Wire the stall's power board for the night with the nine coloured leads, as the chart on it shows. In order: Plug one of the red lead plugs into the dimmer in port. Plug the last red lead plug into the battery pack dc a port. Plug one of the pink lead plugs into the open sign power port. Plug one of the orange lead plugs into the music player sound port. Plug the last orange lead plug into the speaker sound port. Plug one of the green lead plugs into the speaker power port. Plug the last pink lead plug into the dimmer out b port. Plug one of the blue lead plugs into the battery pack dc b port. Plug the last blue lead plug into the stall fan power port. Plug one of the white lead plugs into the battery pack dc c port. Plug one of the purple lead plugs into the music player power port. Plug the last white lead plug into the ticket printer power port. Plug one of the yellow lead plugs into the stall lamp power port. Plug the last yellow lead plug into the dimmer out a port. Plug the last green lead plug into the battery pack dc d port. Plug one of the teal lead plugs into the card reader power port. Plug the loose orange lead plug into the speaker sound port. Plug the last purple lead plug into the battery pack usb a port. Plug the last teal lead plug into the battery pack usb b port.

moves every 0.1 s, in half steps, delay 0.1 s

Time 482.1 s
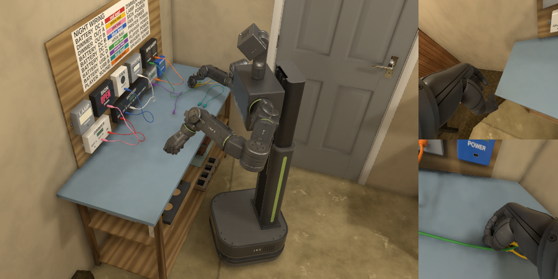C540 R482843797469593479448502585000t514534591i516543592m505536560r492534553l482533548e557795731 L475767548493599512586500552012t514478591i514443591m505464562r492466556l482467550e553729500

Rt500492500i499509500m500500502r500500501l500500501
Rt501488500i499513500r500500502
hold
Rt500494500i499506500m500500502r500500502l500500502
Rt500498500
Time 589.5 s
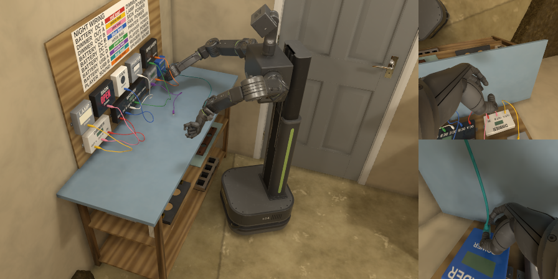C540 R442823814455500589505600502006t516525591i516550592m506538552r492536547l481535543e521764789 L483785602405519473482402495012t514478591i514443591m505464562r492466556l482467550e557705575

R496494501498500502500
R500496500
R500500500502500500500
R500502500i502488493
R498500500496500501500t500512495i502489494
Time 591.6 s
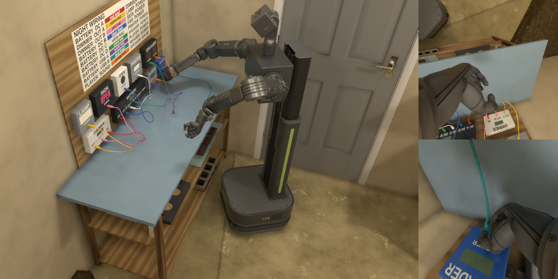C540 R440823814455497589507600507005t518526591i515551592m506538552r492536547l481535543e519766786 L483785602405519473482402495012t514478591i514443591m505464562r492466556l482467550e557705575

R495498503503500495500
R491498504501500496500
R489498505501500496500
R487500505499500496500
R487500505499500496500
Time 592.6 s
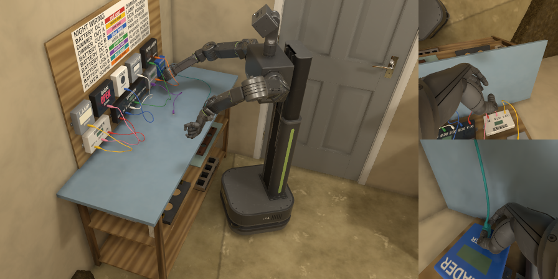C540 R438823815455496589514598511006t519526590i515551592m506538552r492536547l481535543e516767782 L483785602405519473482402495012t514478591i514443591m505464562r492466556l482467550e557705575

R485500507500500500500i505477483
R491500506
R497500505
R503500503498498502500e502490510
R506500501
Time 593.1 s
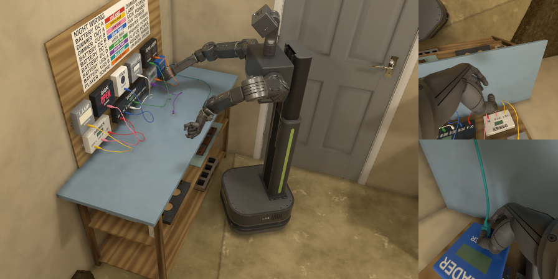C540 R437823815455497589513599510006t520526591i515550591m506538552r492536547l481535543e515767781 L483785602405519473482402495012t514478591i514443591m505464562r492466556l482467550e557705575

R506498501499500504500
hold
hold
R504498501500500500500
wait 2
Rt499514493i502487493
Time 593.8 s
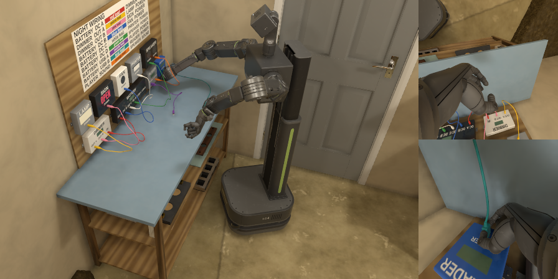C540 R438823815455496589511599510006t519526591i515550592m506538552r492536547l481535543e516766783 L482785602405519473482402495012t514478591i514443591m505464562r492466556l482467550e557705575

Rt501500500i500499500
Rt500499500i498501500
Rt500498500i495502499
Rt500498500i498502499
Rt500497500i499503500
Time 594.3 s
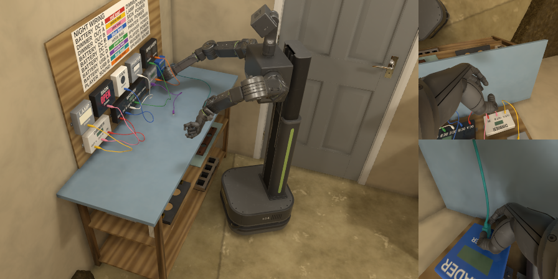C540 R438823815455496589511599510008t519524591i515552593m506538552r492536547l481535543e516766783 L483785602405519473482402495012t514478591i514443591m505464562r492466556l482467550e557705575

Rt498493499i499508499m500499504r500498502l501499503
Rt497493500i499509499m500499505r500499503
Rt496496499m500500505r500498506l501498505
Rm500500505l500499503
Rm500500504r500500503l500500503
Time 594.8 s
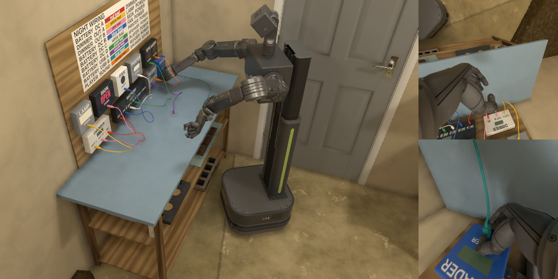C540 R438823815455496589511599510020t516517591i514561591m506537557r492535550l482534546e516766783 L482785602405519473482402495012t514478591i514443591m505464562r492466556l482467550e557705575

Rt499500500m500499504r500500502l500500501
R503498497r500500502l500500501
R505498495l500500501
R508498490
R511498485
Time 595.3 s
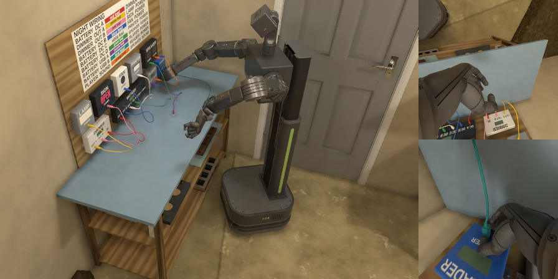C540 R438823815455497589511599510020t514517590i514562591m506536562r492534555l482533549e516766783 L482785602405519473482402495012t514478591i514443591m505464562r492466556l482467550e557705575

R516498480l501500501
R521498475
R526496469498498500500
R530494469496496501500
R536488471495490503500
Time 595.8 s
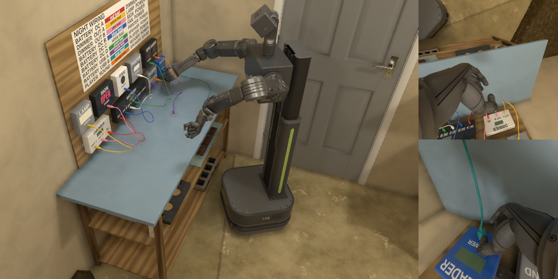C540 R442823810454497589511599509020t514517590i514562591m506536562r492534555l482533550e518765785 L482785602405519473482402495012t514478591i514443591m505464562r492466556l482467550e557705575

R543484472489484507500
R550476474485476507500
R556470477482470510500
R560466476478466511500
R567464468476462512500
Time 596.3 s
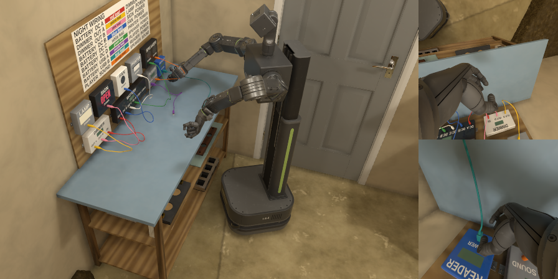C540 R449820805441502581506600501020t514517590i514562591m506536562r492534555l482533550e527759796 L481785603406519473482402495012t514478591i514443591m505464562r492466556l482467550e557705575

R571454469478460511500
R564464473477460509500
R552476478475458508500
R552480478475458506500
R558474476475458506500
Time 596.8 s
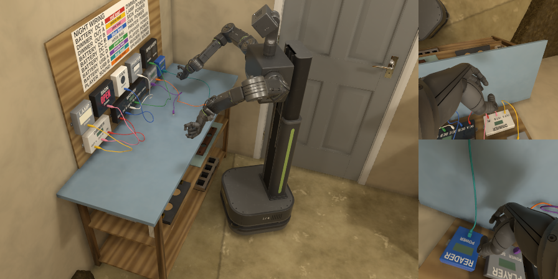C540 R462813798420510560500599484020t514517590i514562591m506536562r492534555l482533550e545748808 L483785602405519473482402495012t514478591i514443591m505464562r492466556l482467550e557705575

R564470473475458508500
R565470471473458508500t500501500
R563472469473458506500t500507498i501494498m500500499r500500499l500500499
R558472468471458507500t500502500i500498500m499500500r500500501l500499500
R557474464467458508500t500505499i501495499r499500500
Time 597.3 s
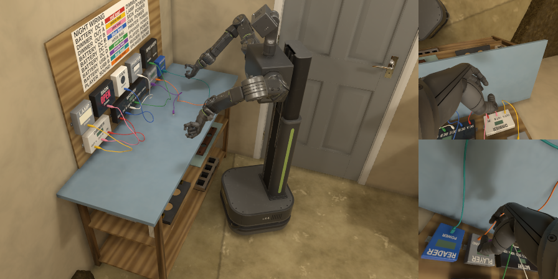C540 R474808791406514531502594466015t514520590i514559590m506537562r492534555l482533550e563735813 L483785602405519473482402495012t514478591i514443591m505464562r492466556l482467550e557705575

R558474458461454509500t501513496i502488496m500500498r500500498l500500498
R560476449455452508500t500499500i500498500m500500501r499500500l500501500
R560478441452448505500t500496501i499503502r500500501
R560482431449444499500l500500501e549510497
R559484425451440493500
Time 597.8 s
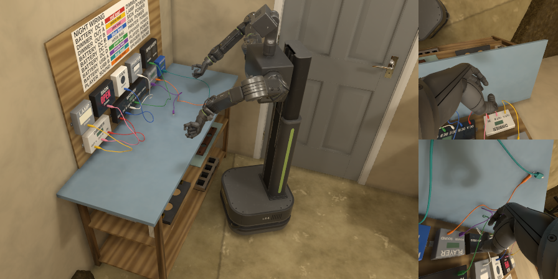C540 R486803779401512495513580442012t514522589i514556591m505536562r491534555l482533550e580731812 L483785602405519473482402495012t514478591i514443591m505464562r492466556l482467550e557705575

R558486421455438484500t500499501
R556488424467438473500
R553492426479438460500
R546498432491442451500
R540508440503448442500
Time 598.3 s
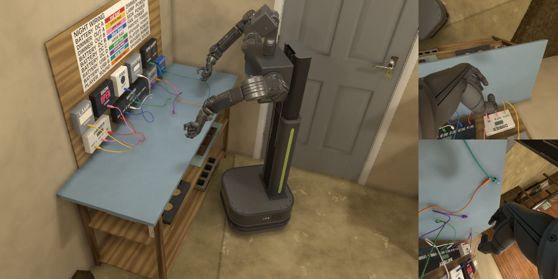C540 R497800762416521450552558437014t514520591i514558592m505536563r491534556l482533550e578728812 L482785602405519473482402495012t514478591i514443591m505464562r492466556l482467550e557705575

R533522447512452436500
R528540453517456432500
R523558458518462434500
R520574463517468441500
R517584467515474449500
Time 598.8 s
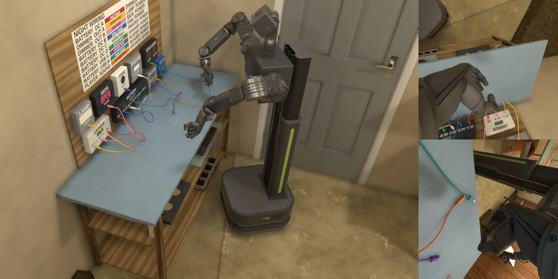C540 R505809750454556431589527463015t514520591i514558592m505536563r491534556l482533550e561731812 L482785602405519473482402495012t514478591i514443591m505464562r492466556l482467550e557705575

R515588474511480458500
R512584481507488468500
R509572486503492479500
R506556490503496487500
R505540493502498491500
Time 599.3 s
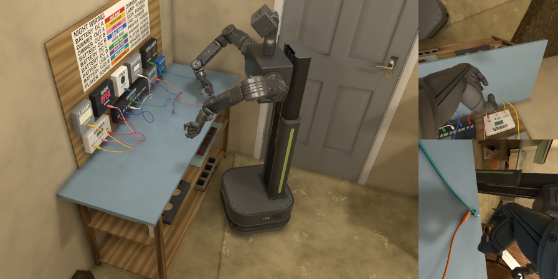C540 R508827746479569430597504476015t514520591i514558592m505536563r491534556l482533550e547751809 L482785602405519473482402495012t514478591i514443591m505464562r492466556l482467550e557705575

R503524495
hold
hold
hold
hold
R512498497500492500500
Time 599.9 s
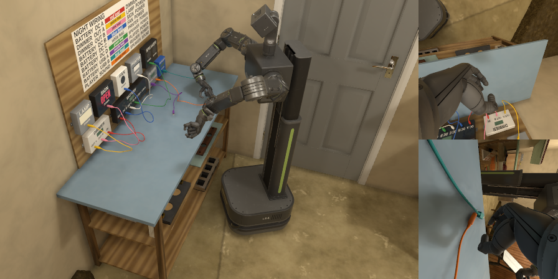C540 R508831745482570431597501476015t514520591i514558592m505536563r491534556l482533550e545755807 L483785602405519473482402495012t514478591i514443591m505464562r492466556l482467550e557705575

R524498497500484500500
R540498495500472500500
R552498492500464500500
R550500493500466500500
R541500493500472500500
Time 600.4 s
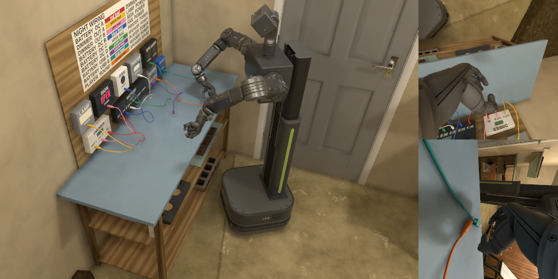C540 R515831744493570428600502492015t514520591i514558592m505536563r491534556l482533550e545755807 L483785602405519473482402495012t514478591i514443591m505464562r492466556l482467550e557705575

R526500496500482500500
R514498497
hold
hold
hold
R501504496
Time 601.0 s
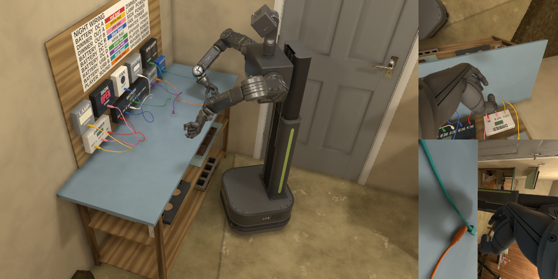C540 R519831743501569428600501503015t514520591i514558592m505536563r491534556l482533550e545756807 L482785602405519473482402495012t514478591i514443591m505464562r492466556l482467550e557705575

R502510491
R505520485500498500500
R505530478500496502500e483520488
R507538476
R505540478500496502500
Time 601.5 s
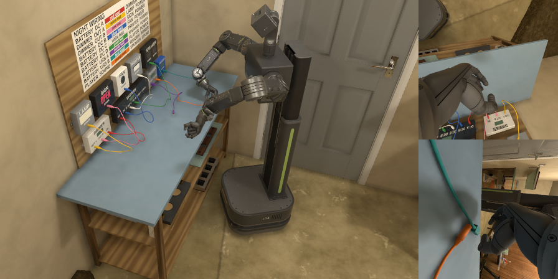C540 R520835740501569428600502504015t514520591i514558592m505536563r491534556l482533550e543759805 L483785602405519473482402495012t514478591i514443591m505464562r492466556l482467550e557705575

R505536485
R504528491500498500500
R503520495
R502514498
hold
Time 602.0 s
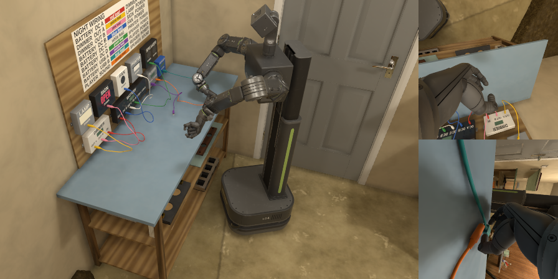C540 R520842738503569428600502505015t514520591i514558592m505536563r491534556l482533550e540764803 L483785602405519473482402495012t514478591i514443591m505464562r492466556l482467550e557705575

hold
hold
Rt501505500i501495500
hold
Rt500505500
Ri500495500
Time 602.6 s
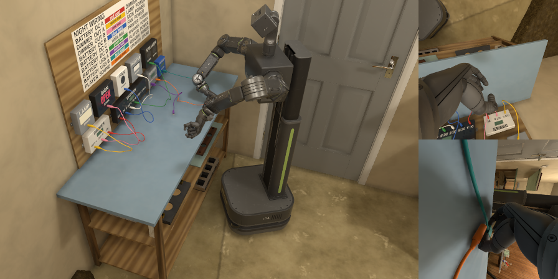C540 R520842738503569428600502505009t515524591i515555592m505536563r491534556l482533550e540764802 L483785602405519473482402495012t514478591i514443591m505464562r492466556l482467550e557705575

Ri500495500
Rt500499500i500499500
Rt501507496i502491495m500500498r500500499
Rt502517490i504484489m500500497r500500497l501500498
Rt503523486i505479484
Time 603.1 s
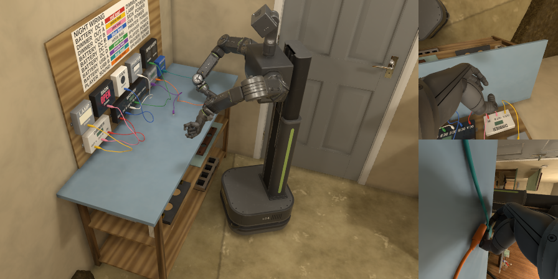C540 R520842738503570428600502505006t514526590i515552591m505536562r491534555l482533550e540764802 L483785602405519473482402495012t514478591i514443591m505464562r492466556l482467550e557705575

Rt502518490i504483489m500500497
Rt501515493i503485492r500500498l501500498
Rt501510496i502489495m500500497r500500498
Rr500500498l500500498
Rt501513493i503486492m500500497r500500498l500500498
Rt501510495i502488494r500500498
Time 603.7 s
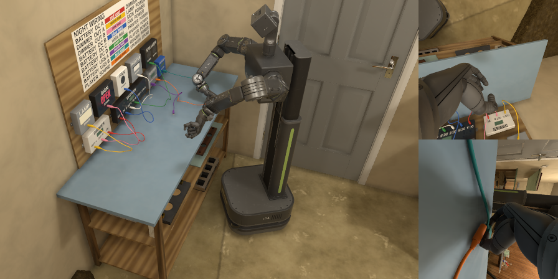C540 R520842738502569428600502505005t515526590i515552592m505536557r492534551l483533546e540764802 L483785602405519473482402495012t514478591i514443591m505464562r492466556l482467550e557705575

Rm500500498r500500498l500500498
R502498500t501511494i503487493m500500498r500501498
R502490500t501514493i503485492m500501498l500501499
R502480500i502486492r500501498l500501499
R500464502498504502500i500486491
R499446504499510504500t501510495i499489493m500501499r500501499l500501499
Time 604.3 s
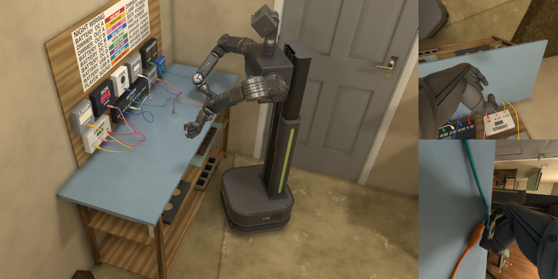C540 R520841738502570428600502505005t515526590i518551592m505537553r492534548l482534544e541763803 L483785602405519473482402495012t514478591i514443591m505464562r492466556l482467550e557705575

R493436514496524509500t501511495i499488493
R483434526492538512500t502514493i503486491
R471442552487554513500t503517491i504484489r499501499
R456450576482566512500t503519489i504482487
R445466593479574509500t503521487i504480485
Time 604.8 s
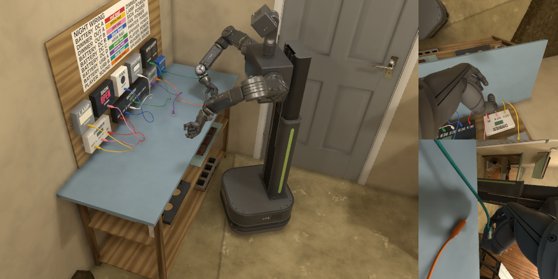C540 R517829742484567427599508485006t515526590i515551592m505538552r492535547l482535543e548751809 L483785602405519473482402495012t514478591i514443591m505464562r492466556l482467550e557705575

R440478596481576504500t503523485i505478483
R441492583484580500500
R446502568487582497500t503525485i505477483
R452510552492584494500
R460516540496584491500
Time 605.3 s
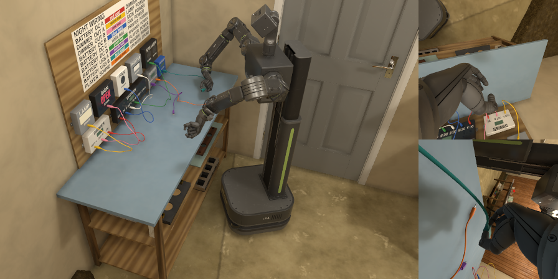C540 R504824760444557440575505434006t516526590i515551592m505538552r491536547l482535543e555739812 L482785602405519473482402495012t514478591i514443591m505464562r492466556l482467550e557705575

R468518530499582488500
R474518522501580485500
R482518519503574485500
R487518515505568485500
R491524512505556485500
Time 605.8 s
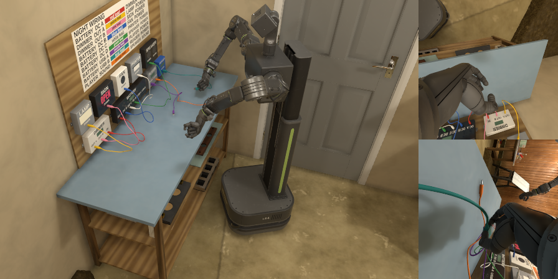C540 R495828769424562480526500403005t516527591i515551592m505538552r491536547l482535543e558736812 L482785602405519473482402495012t514478591i514443591m505464562r492466556l482467550e557705575

R494530510505544487500
R497538507504530491500
R499542504503518493500
R500542502t502524483i506477482
R502540500t501523484i505478483
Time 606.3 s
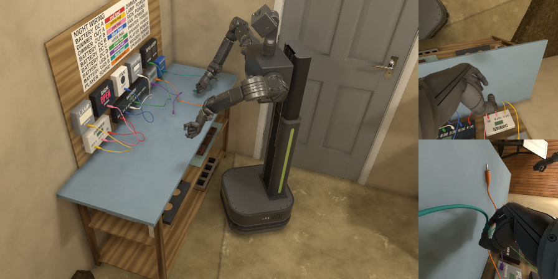C540 R493835772428569505495502400005t516527591i515551592m505538552r491536547l482535543e558739812 L483785602405519473482402495012t514478591i514443591m505464562r492466556l482467550e557705575

R502530498500502500500t500519488i504481487r500501499
R502520500t499514492i503485491m500500499l500501499
R502510500t499512494i503487493
R502504500
Ri502487492m500500501r500500501l500500501
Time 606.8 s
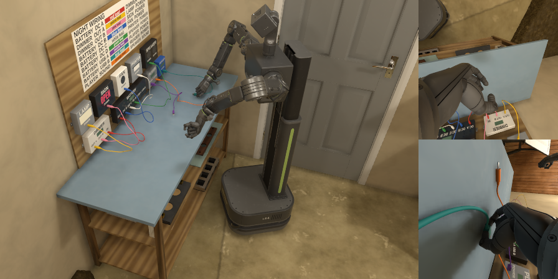C540 R493841773429570506493502400006t515526591i516551592m505538552r491537546l481536542e555744811 L482785602405519473482402495012t514478591i514443591m505464562r492466556l482467550e557705575

hold
hold
Rt500506497i500493496
Rt501500500i499500500m500500499r500500499l500500499
Rt500499500i499501500
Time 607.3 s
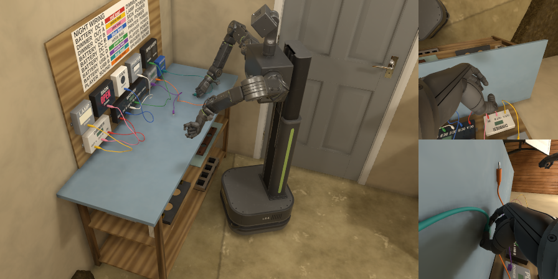C540 R493842773429570506493502400006t514526591i516551592m505538552r491537547l481536543e555744811 L483785602405519473482402495012t514478591i514443591m505464562r492466556l482467550e557705575

Rt500498500i500502500
Rt500498500i500502500
Rt500497500i500503500m500500501
Rt499492500i499508499m500499504r500500503l501499503
Ri499508499m500500506r500499503l501498505
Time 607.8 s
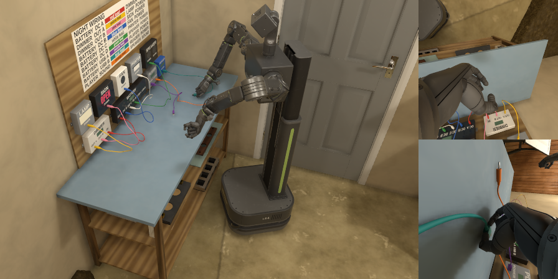C540 R493842773429570506493502400010t514523591i515554593m505538552r491536546l481536542e555744811 L482785602405519473482402495012t514478591i514443591m505464562r492466556l482467550e557705575

Rt500496500m500500505r500498506l501498506
Rm500500505r500497504l500499502
Rm500499504r500499505l500500501
Rm500499504r500500504l500500501
hold
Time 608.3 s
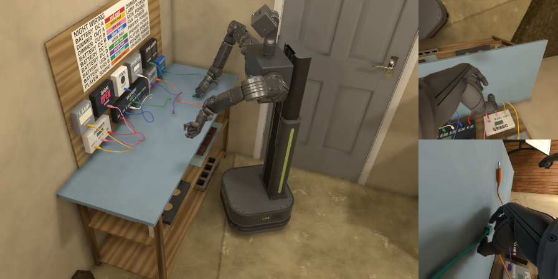C540 R493842773429570506493502400020t514517591i514562592m505537559r491533552l481534547e555744811 L482785602405519473482402495012t514478591i514443591m505464562r492466556l482467550e557705575

hold
R502496500m500500501l501500501
R502492500
R502486500
R502478498l500500501
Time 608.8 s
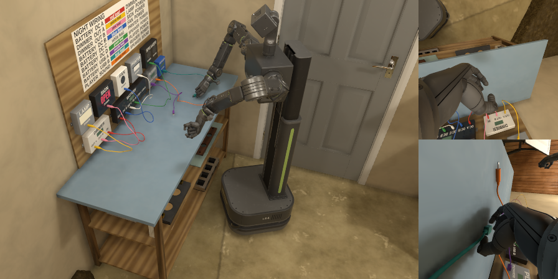C540 R493841773429570506493502400020t514517591i514562592m505537562r491534555l482534549e555744811 L482785602405519473482402495012t514478591i514443591m505464562r492466556l482467550e557705575

R502468498
R502456498
R502442500499498504500
R500430502501492512500e534460505
R497426505503486524500
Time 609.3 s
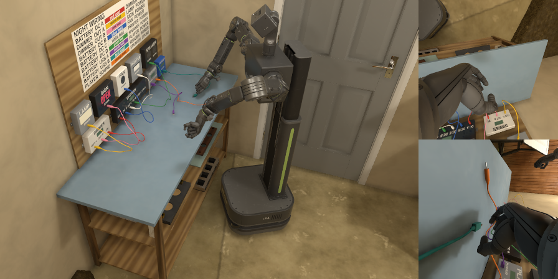C540 R493833773428569506493502400020t514517591i514562592m505537562r491534556l482533550e558738812 L482785602405519473482402495012t514478591i514443591m505464562r492466556l482467550e557705575

R492426510507476537500
R485430514510468551500
R478436519512460563500
R470444521516456568500l500499500
R464452521518454570500
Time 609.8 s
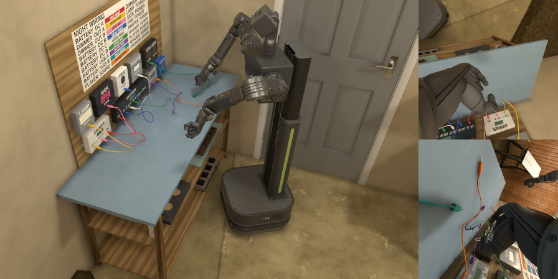C540 R489817775410543493512510401020t514517591i514562592m505537562r491534556l482533550e564732812 L483785602405519473482402495012t514478591i514443591m505464562r492466556l482467550e557705575

R457458520522454569500
R453464519526454568500
R445470519531456565500
R438474516539456561500
R433478513546458557500
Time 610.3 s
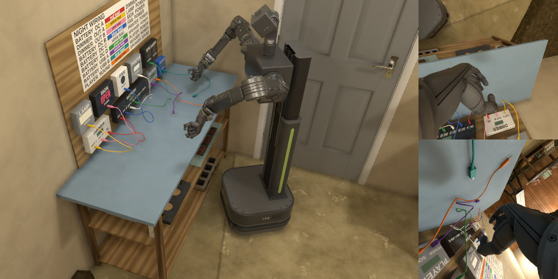C540 R479808779407501464533539414020t514517591i514562592m505537562r491534556l482533550e560737812 L482785602405519473482402495012t514478591i514443591m505464562r492466556l482467550e557705575

R433480511551460552500
R435480511557462544500
R439480510564466537500
R446480508569470531500
R454480506571476525500
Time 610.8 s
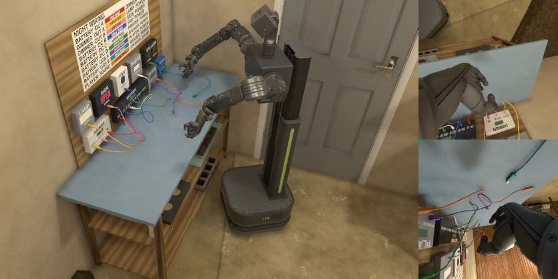C540 R466804780424492436534579450020t514517591i514562592m505537562r491534556l482533550e553743811 L482785602405519473482402495012t514478591i514443591m505464562r492466556l482467550e557705575

R466482506570480521500
R475484506570486517500
R481490508567490515500
R484494510564494512500
R485506514562498510500
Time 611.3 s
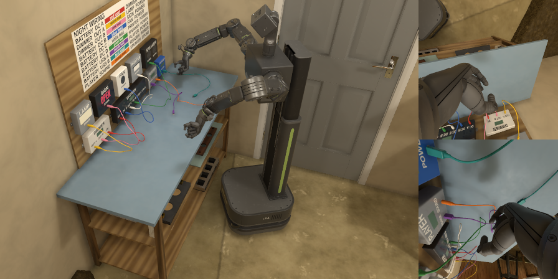C540 R459802782433518428526597500020t514517591i514562592m505537562r491534556l482533550e552741811 L483785602405519473482402495012t514478591i514443591m505464562r492466556l482467550e557705575

R484518518559502509500
R478532521555504508500
R473542525547504508500
R469552526535502508500
R469558528522498507500
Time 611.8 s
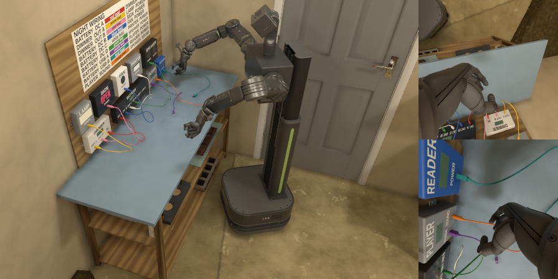C540 R454808787431540441521590537020t514517591i514562592m505537562r491534556l482533550e551742810 L483785602405519473482402495012t514478591i514443591m505464562r492466556l482467550e557705575

R472554523512494508500
R482544519
R489528513503496503500
hold
hold
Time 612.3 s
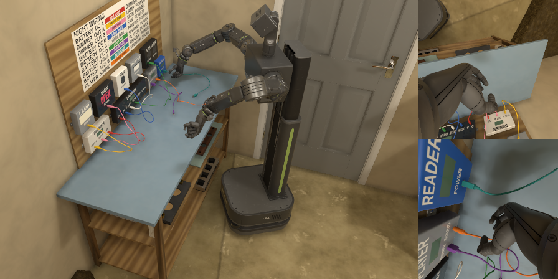C540 R449818791431542441516588544020t514517591i514562592m505537562r491534556l482533550e545748808 L482785602405519473482402495012t514478591i514443591m505464562r492466556l482467550e557705575

hold
hold
R497502497
R492504494
R481508490
R473510488
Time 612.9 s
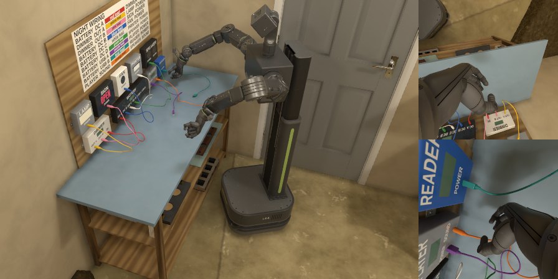C540 R448819791431542441516588545020t514517591i514562592m505537562r491534556l482533550e544749808 L483785602405519473482402495012t514478591i514443591m505464562r492466556l482467550e557705575

R463514480498500502500e463522480
R458516477
R455514473
R457512473
R460510478
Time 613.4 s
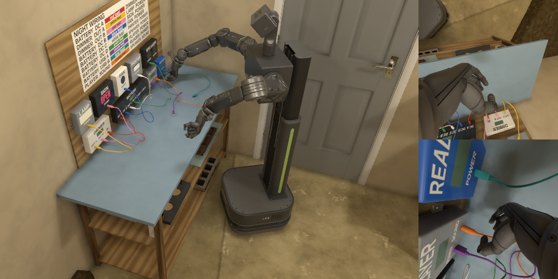C540 R439822787431541441515589544020t514517591i514562592m505537562r491534556l482533550e537754804 L482785602405519473482402495012t514478591i514443591m505464562r492466556l482467550e557705575

R463506484
R471504488
R476502493
R483500498
R489500498
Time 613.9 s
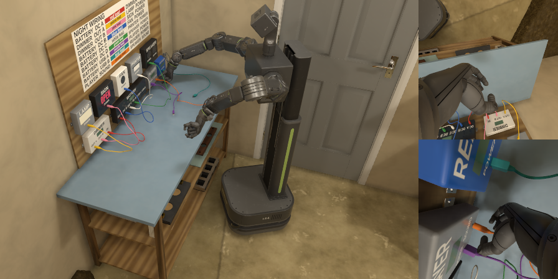C540 R432824784431541441515589544020t514517591i514562592m505537562r491534555l482533550e530758799 L482785602405519473482402495012t514478591i514443591m505464562r492466556l482467550e557705575

hold
hold
Rr500499500
Rt500503500i500497500
Rt500505500i500495500
